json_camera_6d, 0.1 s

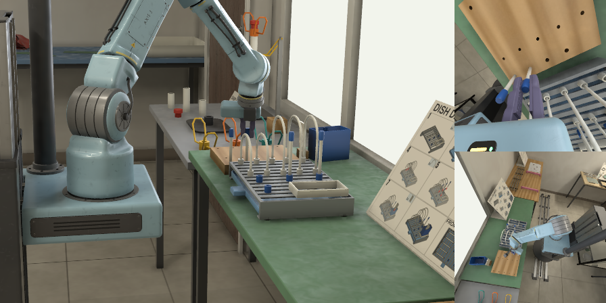R 60 -50 2036, -1 85 52, 100 4 -5, 11. Base. Camera 538, 2 -97 -25
{"arm": {"position": [0.060, -0.050, 2.036], "rotation": [0.061, -0.520, 0.852, 0.998, 0.040, -0.047], "gripper": 0.011}, "base": [0.000, 0.000, 0.000]}

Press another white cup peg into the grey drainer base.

{"arm": {"position": [0.061, -0.064, 2.033], "rotation": [0.062, -0.520, 0.852, 0.998, 0.039, -0.048], "gripper": 0.000}, "base": [0.000, 0.000, 0.000]}
